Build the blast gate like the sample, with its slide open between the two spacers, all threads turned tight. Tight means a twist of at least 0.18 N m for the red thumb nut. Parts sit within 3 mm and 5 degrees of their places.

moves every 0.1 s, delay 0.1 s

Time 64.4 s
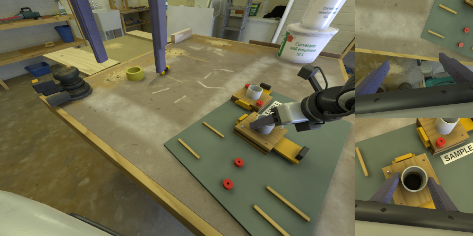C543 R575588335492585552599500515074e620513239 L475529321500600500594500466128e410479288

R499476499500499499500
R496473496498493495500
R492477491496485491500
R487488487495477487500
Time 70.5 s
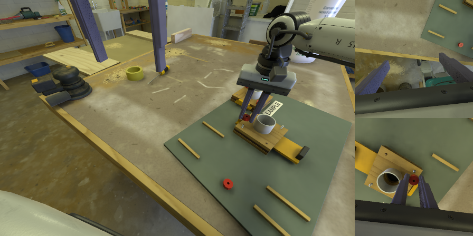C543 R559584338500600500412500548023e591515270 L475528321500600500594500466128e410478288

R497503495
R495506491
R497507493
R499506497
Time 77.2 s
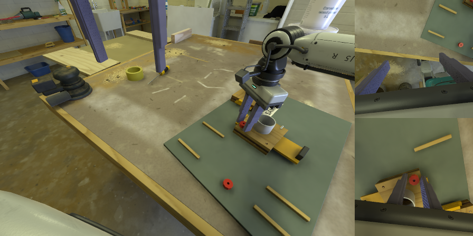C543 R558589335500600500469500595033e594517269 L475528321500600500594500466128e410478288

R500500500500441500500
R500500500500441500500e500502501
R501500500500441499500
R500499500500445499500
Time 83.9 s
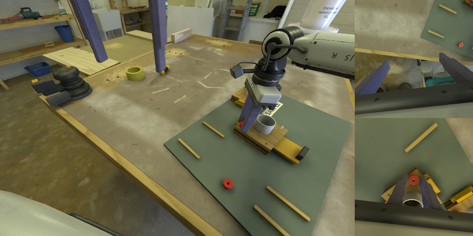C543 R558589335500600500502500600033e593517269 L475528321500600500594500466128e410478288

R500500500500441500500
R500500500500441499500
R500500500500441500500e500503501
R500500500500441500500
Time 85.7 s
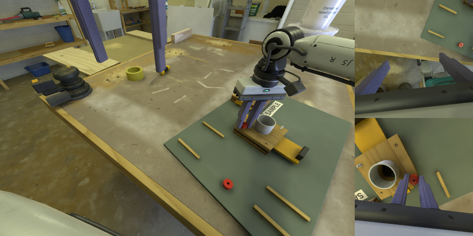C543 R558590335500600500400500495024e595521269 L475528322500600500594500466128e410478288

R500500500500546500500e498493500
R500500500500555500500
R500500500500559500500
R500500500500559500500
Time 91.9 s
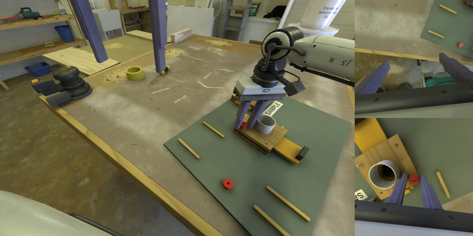C543 R558590335500600500400500494033e594522269 L475528321500600500594500466128e410478288

hold
hold
hold
hold
R500500500500503500500
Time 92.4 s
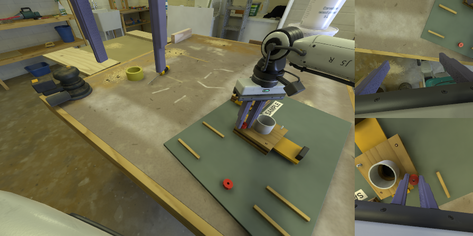C543 R558590335500600500400500494024e594522270 L475528321500600500594500466128e410478288

R500500500500517500500
R500500500500533500500
R500500500500546500500e499494499
R500500500500555500500
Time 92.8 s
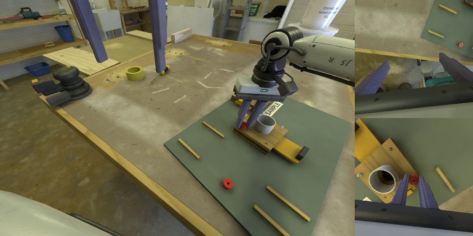C543 R558590335500600500401500512024e594521270 L475528322500600500594500466128e410478288

R500500500500559500500
R500500500500559500500
R500500500500559500500
R500500500500559500500e498493499
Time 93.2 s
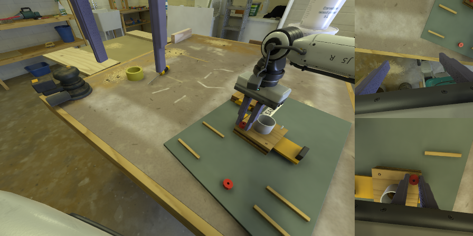C543 R558590335500600500450500587024e594519269 L475528321500600500594500466128e410478288

R500500500500559500500
R500500500500559500500
R500500500500559500500
R500500500500559500500
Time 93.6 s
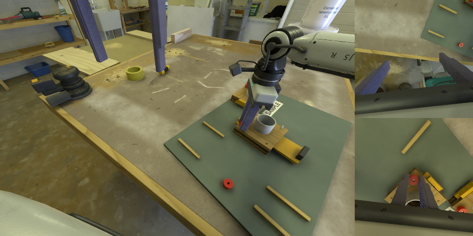C543 R558590335500600500537500593024e593516269 L475528321500600500594500466128e410478288

R500500500500559500500e497491499
R500500500500559500500
R500500500500559500500
R500500500500559500500
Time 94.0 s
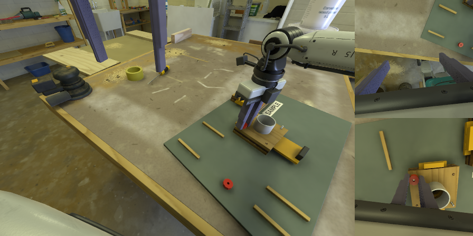C543 R558590335500600500591500540024e592513269 L475528321500600500594500466128e410478288

R500500500500560500500
R500500500500560500500
R500500500500559500500e495490499
R500500500500559500500
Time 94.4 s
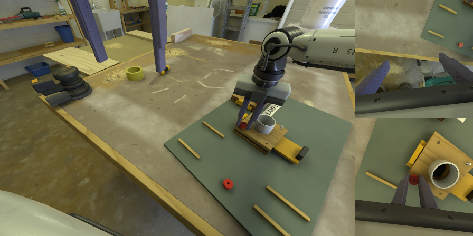C543 R558590335500600500589500453024e591511269 L475528321500600500594500466128e410478288

R500500500500559500500
R500500500500559500500
R500500500500559500500
R500500500500555500500
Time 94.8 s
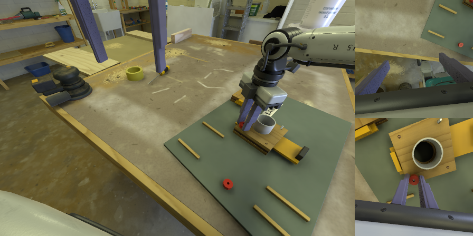C543 R558590335500600500508500400024e588507268 L475528322500600500594500466128e410478288

R500500500500534500500
R500500500500512500500
hold
hold
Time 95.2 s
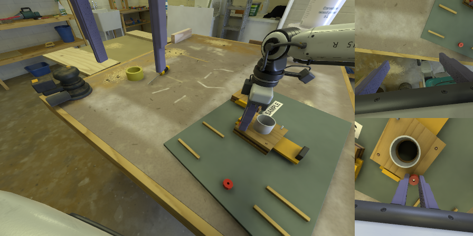C543 R558590335500600500457500410024e587505268 L475528321500600500594500466128e410478288

R500500500500500500510
hold
hold
hold
R500500500500497500500
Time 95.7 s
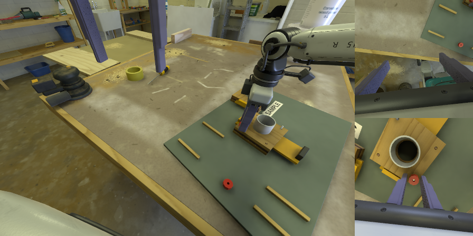C543 R558590335500600500457500410034e587505268 L475528321500600500594500466128e410478288

R500500500500483500500
R500501500500467500500e502503500
R500501500500454500500
R500500500500445500500
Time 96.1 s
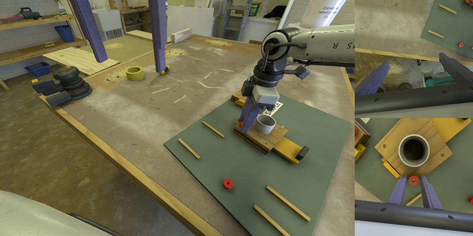C543 R558590335500600500490500400034e587505268 L475528322500600500594500466128e410478288

R500499500500442500500
R500500500500441500500
R500500500500441500500
R500500500500441500500
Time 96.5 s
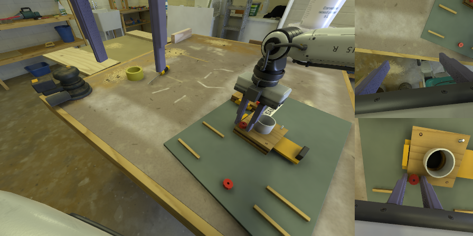C543 R558590335500600500570500429034e590509268 L475528321500600500594500466128e410478288

R500500500500441500500
R500500500500441500500e502505501
R500500500500441500500
R500500500500441500500
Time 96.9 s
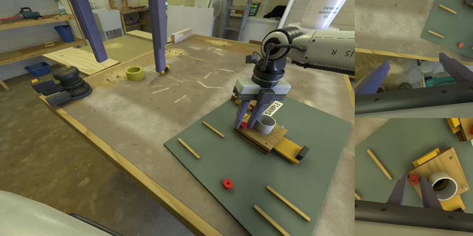C543 R558590335500600500600500510034e591513269 L475528321500600500594500466128e410478288

R500501500500441500500
R500500500500441500500
R500500500500441500500
R500500500500441500500e501502500
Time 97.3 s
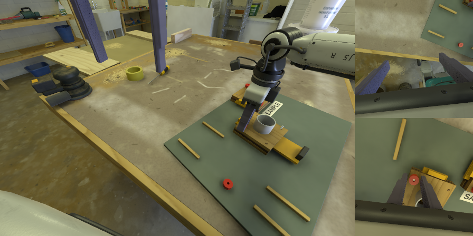C543 R558590335500600500555500584034e593516269 L475528321500600500594500466128e410478288

R500500500500441500500
R500500500500441500500
R500500500500441500500
R500500500500441500500
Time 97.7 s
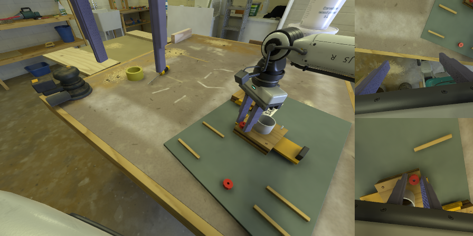C543 R558590335500600500469500595034e594518269 L475528322500600500594500466128e410478288

R500500500500441500500
R500501500500441500500
R500500500500441499500
R500500500500445499500
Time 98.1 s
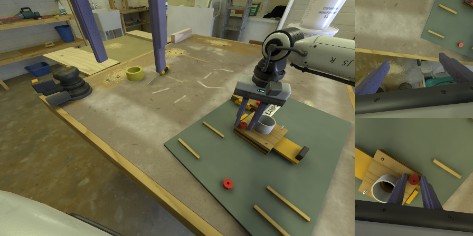C543 R558590335500600501407500536034e595521269 L475528321500600500594500466128e410478288

R500500500500466500500e499499501
R500500500500488500500
R500499500500498500500
hold
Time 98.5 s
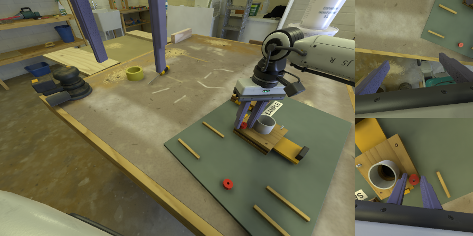C543 R558590335500600500400500494034e595521269 L475528322500600500594500466128e410478288

R500500500500500500466
hold
hold
hold
hold
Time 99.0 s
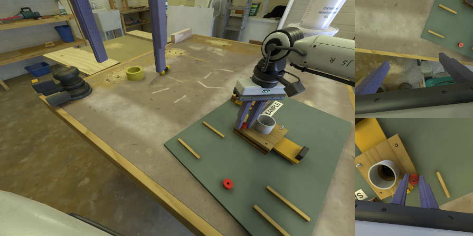C543 R558590335500600500400500494025e595521269 L475528321500600500594500466128e410478288

hold
R500500500500503500500
R500500500500517500500
R500500500500533500500
R500500500500547500500
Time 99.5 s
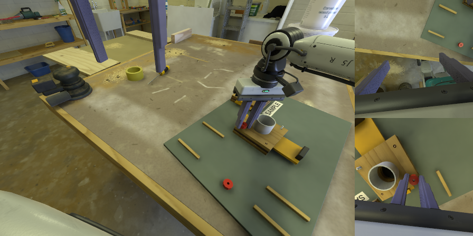C543 R558590335500600500400500505025e594521269 L475528321500600500594500466128e410478288

R500500500500555500500
R500500500500558500500
R500500500500559500500
R500501500500559500500e498493499
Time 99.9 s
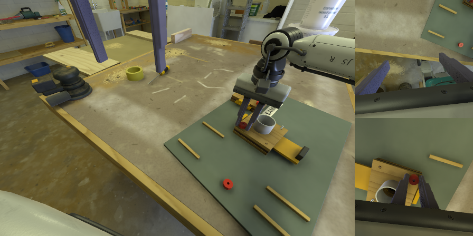C543 R558590335500600500432500574025e594520269 L475528321500600500594500466128e410478288

R500501500500559500500
R500501500500559500500
R500501500500559500500
R500501500500559500500
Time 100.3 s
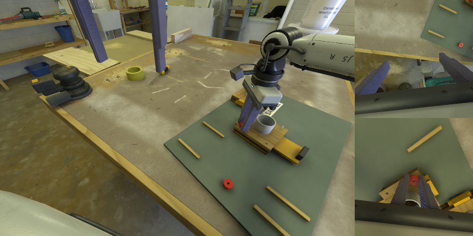C543 R558590335500600500515500599025e593517269 L475528321500600500594500466128e410478288

R500501500500559500500e498492498
R500502500500559500500
R500503500500559500500
R500505500500559500500
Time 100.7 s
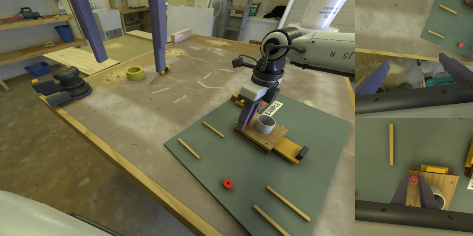C543 R558590335500600500586500550025e592514269 L475528322500600500594500466128e410478288

R500507500500559500500
R500508500500559500500
R500510500500560500500e497494499
R500511500500559500500e497494499
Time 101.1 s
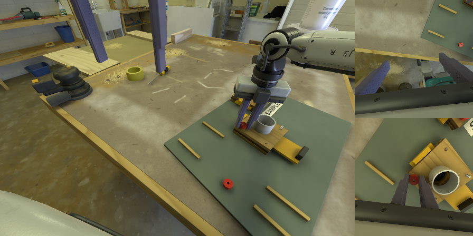C543 R558590336500600500593500464025e591512269 L475528322500600500594500466128e410479289

R500511500500559500500e497495500
R500511500500559500500e496495500
R500512500500559500500e495495500
R500512500500559500500
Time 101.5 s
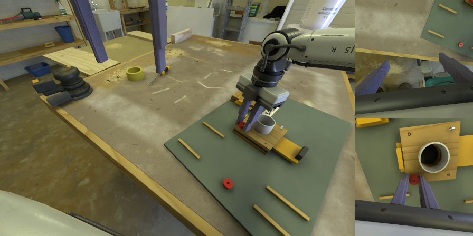C543 R558590336500600500530500405025e589508269 L475528322500600500594500466128e410479289

R500512500500555500500
R500511500499534500500
R500511500499513500500
hold
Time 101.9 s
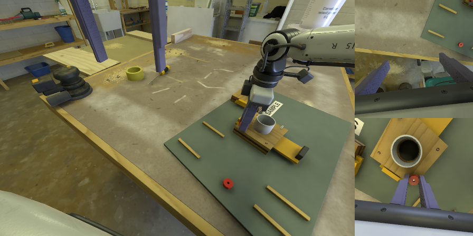C543 R558590336500600501459501409025e587505269 L475528322500600500594500466128e410478289

hold
R500510500500511500500
R500510500500523500500
R500509500499527501500
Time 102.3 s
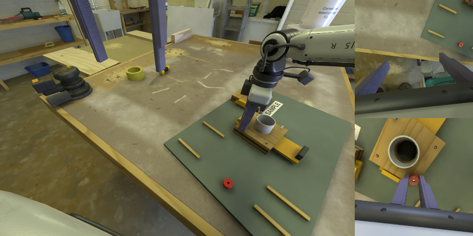C543 R558591336500600501451501413024e586505269 L475528322500600500594500466128e410478289

R500508500499525501500
R500508500499516500500
hold
R500508500500502500500
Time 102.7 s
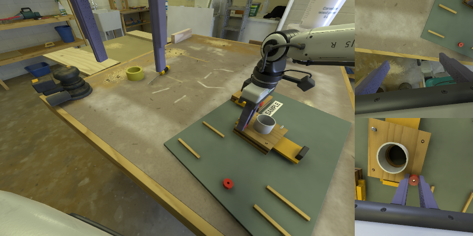C543 R558591336500600501426500433023e585503269 L475528322500600500594500466128e410478289

hold
hold
R500505500499501500520
R500501500
hold
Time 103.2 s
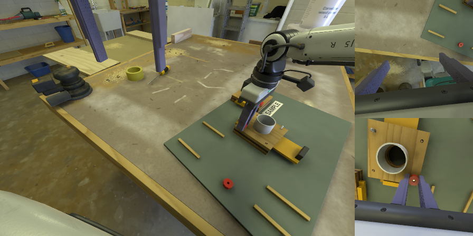C543 R558591336500600500424500435023e585503269 L475528322500600500594500466128e410478289

R500498500
R500487499
R500474499500498500500
R498469496500490500500
